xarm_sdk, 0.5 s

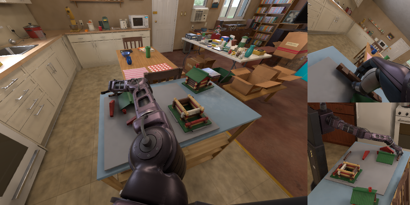R 482 -675 853, 10 -18 -98, 49 -85 21, 13, tips 13 26 104, 20 52 105, 5 52 105, -8 34 52, -17 33 47. Base. Head -80 43. Camera 66 -86 1364, 13 -72 -68, -98 -18 0
arm.set_servo_cartesian([482.1, -674.8, 852.7, 167.8, 0.2, 29.7])
arm.set_gripper_position(141)
arm.move_thumb(12.6, 26.0, 103.8)
arm.move_index(19.7, 51.8, 104.8)
arm.move_middle(5.2, 52.2, 104.6)
arm.move_ring(-8.4, 33.7, 52.2)
arm.move_little(-17.5, 33.1, 47.3)
base.move(0.0, 0.0, 0.0)
head.move(-79.6, 42.7)

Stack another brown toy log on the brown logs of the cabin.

arm.set_servo_cartesian([488.5, -651.8, 935.5, 167.8, 0.2, 35.2])
arm.set_gripper_position(0)
arm.move_thumb(13.6, 37.5, 100.5)
arm.move_index(18.7, 45.0, 102.8)
arm.move_middle(4.9, 47.8, 102.4)
arm.move_ring(-8.3, 33.6, 48.9)
arm.move_little(-17.8, 34.2, 44.0)
base.move(-0.1, 0.0, 0.0)
head.move(-79.5, 42.7)
